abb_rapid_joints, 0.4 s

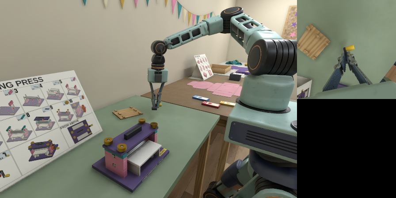R joints 62 66 74 113 107 -67 -84, 476 -78 889, 1 0 -100, -79 -61 -1, 7. Torso joints 385. Base. Camera 43 638 1203, 53 -79 -33, -83 -56 3
MoveAbsJ [62.1,66.3,73.8,112.9,106.5,-66.7,-83.7], vmax, fine, tool0;
g_MoveTo 6.8;
Set_torso [385.5];
Set_base [0.0,0.0,0.0];

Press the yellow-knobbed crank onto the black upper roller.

MoveAbsJ [60.4,64.9,77.1,120.7,106.2,-66.7,-91.7], vmax, fine, tool0;
g_MoveTo 0.0;
Set_base [0.0,0.1,0.0];
